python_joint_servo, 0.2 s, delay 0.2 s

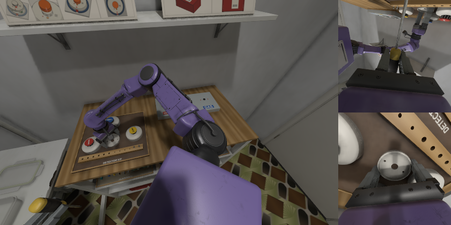R joints 106 33 49 88 -55 -69 68, 543 -195 24, 0 0 -100, 5 100 0, 86. L joints 79 74 76 122 14 -47 -103, 396 81 194, 0 -100 -6, 100 0 0, 28. Torso joints 804. Base. Head -62 49. Camera 86 -69 647, 30 -58 -76, -89 -46 0
right.servo_j([1.847, 0.572, 0.847, 1.544, -0.953, -1.202, 1.186])
right.gripper.move(0.086)
left.servo_j([1.382, 1.283, 1.326, 2.125, 0.244, -0.825, -1.795])
left.gripper.move(0.028)
torso.move(0.804)
base.move(0.000, 0.000, 0.000)
head.move(-1.091, 0.856)

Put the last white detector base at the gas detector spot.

right.servo_j([1.975, 0.631, 0.846, 1.627, -0.876, -1.296, 1.209])
right.gripper.move(0.076)
left.servo_j([1.383, 1.285, 1.327, 2.128, 0.243, -0.824, -1.796])
left.gripper.move(0.000)
